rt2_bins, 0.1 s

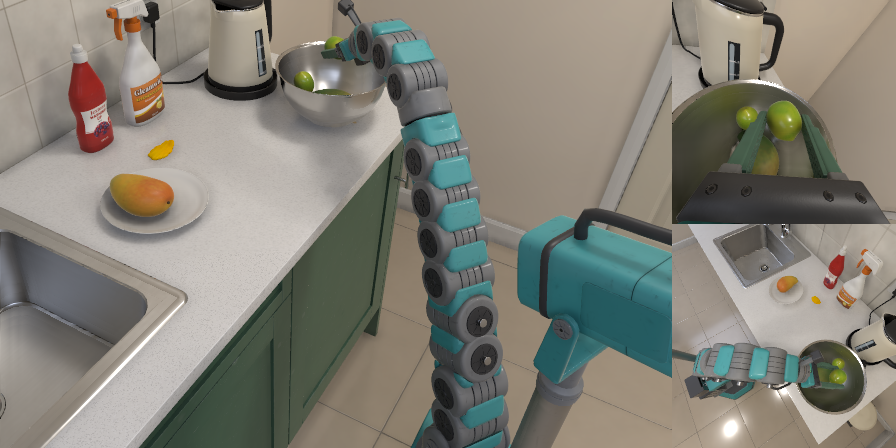R 602 -436 1072, 68 -56 -48, -49 -83 28, 49. Camera 8 782 1707, 32 -69 -64, -88 -46 6

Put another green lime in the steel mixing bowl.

0 130 125 124 128 129 128 103
